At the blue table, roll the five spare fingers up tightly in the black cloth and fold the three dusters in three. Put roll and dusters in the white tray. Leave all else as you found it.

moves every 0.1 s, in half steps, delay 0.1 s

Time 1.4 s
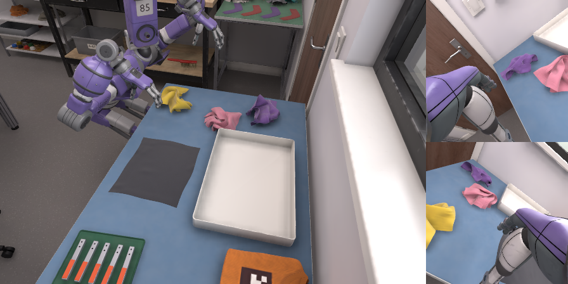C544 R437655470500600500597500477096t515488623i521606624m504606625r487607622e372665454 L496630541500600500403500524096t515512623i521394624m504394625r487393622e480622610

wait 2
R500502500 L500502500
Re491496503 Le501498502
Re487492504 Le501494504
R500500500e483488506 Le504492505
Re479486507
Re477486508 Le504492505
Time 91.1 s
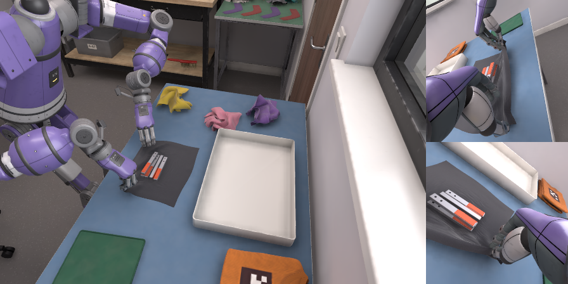C544 R432679389486599504596514477000t514546622i522555626m503554626r487547622e349633357 L438681442501600497472503596050t515486624i522421625m504420625r487420622e446610537

L500512500
L501512502
L500512500
L500512500
L500512500
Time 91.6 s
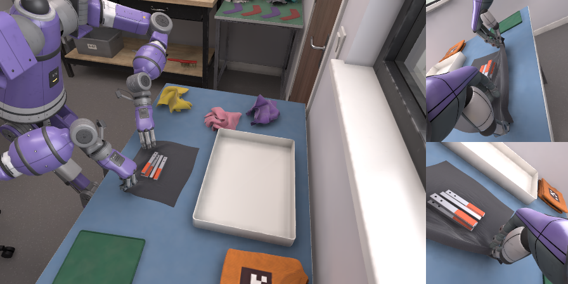C544 R432679389486599504596514477000t514546622i522555626m503554626r487547622e349633357 L438684442501600497472503596050t515486624i522421625m504420625r487420622e445612537

L500512500499500498500
L500508500
L500504500
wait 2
L500502500
L500504500
L500506500
hold
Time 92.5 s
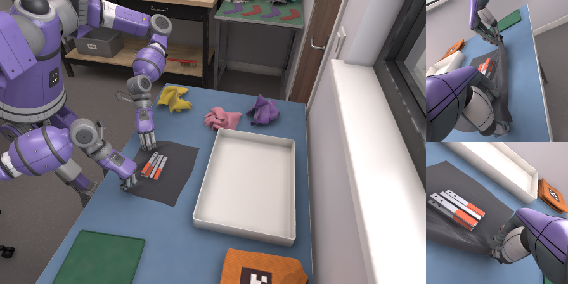C544 R432679389486599504596514477000t514546622i522555626m503554626r487547622e349633357 L438686442501600497472504596050t515486624i522421625m504420625r487420622e445614537

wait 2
L500506500t501494500i499503500m500502500r500505500
L501506497t501482498i499510499m500505499r500506500
L503506495t503468493i499517497m500509498
L501506491t504458487i500521495m501512497r500504500
L501502491t503468487i500518494m501513497r500507500
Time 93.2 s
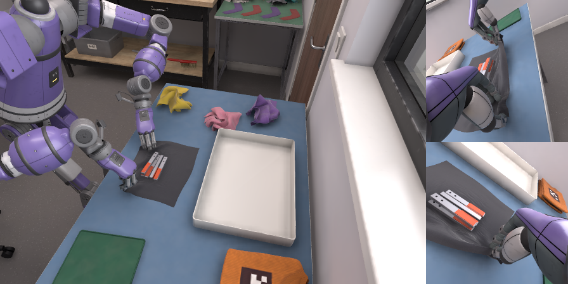C544 R432679389486599504596514477000t514546622i522555626m503554626r487547622e349633357 L438687441501600497472503596018t516464621i520434624m504428624r487426622e445614536

L500500494t501489497i500510498m500509499r500509500
L503504495t500500502i500506500m500504501r500508500
L503506495t499505503i500505500r500507500
L503508495t499505503i500503500m500501501r500503500
L502508493t498509504i500499501m500499501r500499500
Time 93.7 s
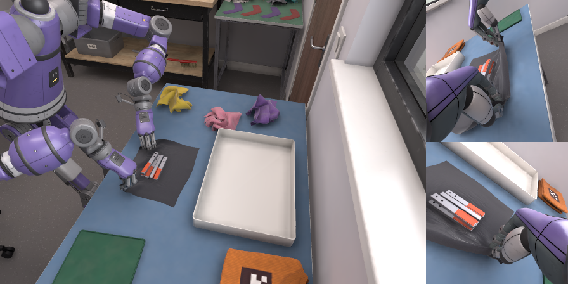C544 R432679389486599504596514477000t514546622i522555626m503554626r487547622e349633357 L438687439501600496472504596002t517456619i521441623m504437624r487437622e445614535

L503506495t498514505i500494503m500498502
L503506495t498514504i500491503
L503506495t499504503i500498502m500502502r500506500
L503508495t499501502i500501501m500503501r500506500
Lt499499501m500505500r500506500
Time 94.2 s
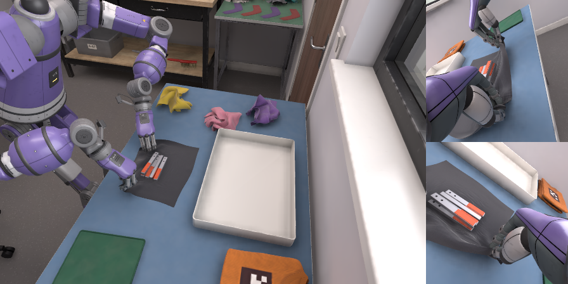C544 R432679389486599504596514477000t514546622i522555626m503554626r487547622e349633357 L439687438501600496472504596009t516464624i521440625m504439625r487439622e446614533

L503508497t499496500i500504500m500506500r500506500
L503508495t499495500i500505500r500506500
L504508494t499494500i500505500m500505500r500506499
L504506494t500491499i500505500m500506500r500506499
Lt500489499i500505500m500506500r500506500
